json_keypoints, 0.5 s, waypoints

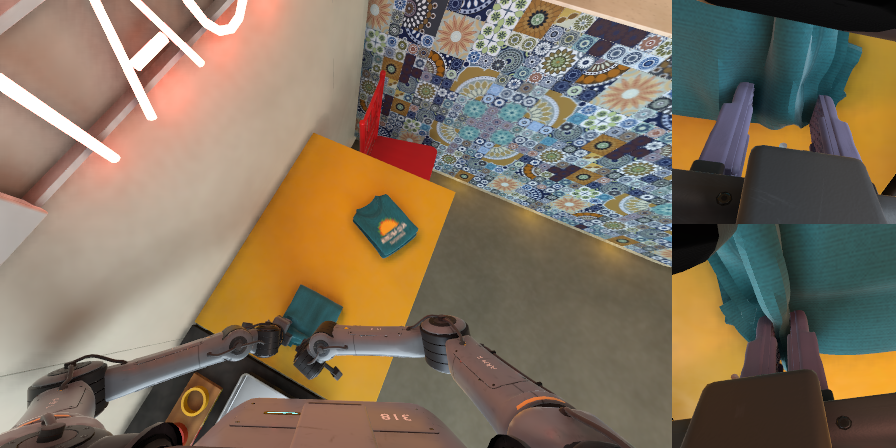R 85 63 821, 5 -2 -100, 91 -42 5, 11. L 132 181 831, 5 -3 -100, -91 42 -6, 44. Base. Camera 212 2 1766, 31 1 -95, 3 -100 0
{"right": {"points": [79.2, 65.0, 940.7, 70.8, 69.2, 820.1, 98.9, 56.4, 821.7]}, "left": {"points": [125.2, 183.9, 951.0, 102.6, 194.4, 829.2, 161.0, 167.3, 833.2]}, "base": [0.0, 0.0, 0.000]}

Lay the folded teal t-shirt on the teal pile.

{"right": {"points": [79.3, 63.8, 938.5, 72.1, 67.0, 818.0, 97.6, 55.3, 819.4]}, "left": {"points": [123.6, 186.3, 950.8, 102.0, 196.2, 828.8, 160.4, 169.2, 833.3]}, "base": [0.0, -0.1, 0.000]}
